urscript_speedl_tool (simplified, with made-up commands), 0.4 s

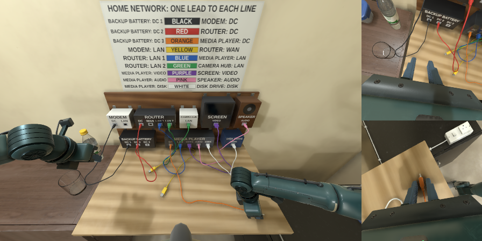R 298 569 207, 49 86 -12, -24 0 -97, 22. L -318 371 299, 0 87 49, 100 0 1, 30. Base. Head 0 34. Camera 590, 0 56 83, 100 0 0

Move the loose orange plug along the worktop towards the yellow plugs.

right: speedl(in_tool([-0.008, 0.000, 0.014, 0.00, 0.00, 0.00]), a=5)
right: rq_move(204)
left: speedl(in_tool([0.000, 0.000, 0.000, 0.00, 0.00, 0.00]), a=5)
left: rq_move(186)
set_base([0.000, 0.000, 0.000])
set_head([0.00, 0.00])
